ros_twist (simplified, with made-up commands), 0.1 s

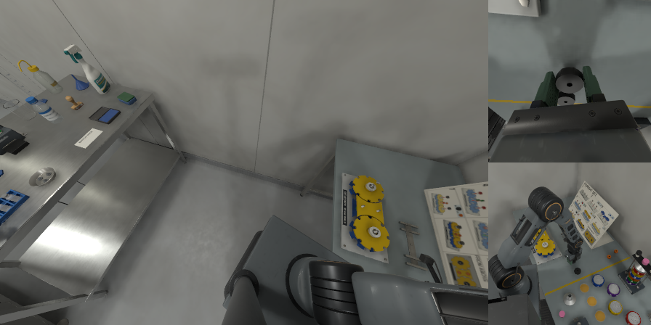R 234 -324 888, 0 0 -100, 50 -87 0, 43. Base. Camera -3 204 1600, 43 28 -86, 55 -84 0

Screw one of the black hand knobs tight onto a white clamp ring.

twist: {linear: {x: 0.086, y: 0.055, z: 0.173}, angular: {x: -0.01, y: -0.01, z: 0.39}}
gripper: {position: 0.030}
cmd_vel: {linear: {x: 0.000, y: 0.000}, angular: {z: 0.00}}
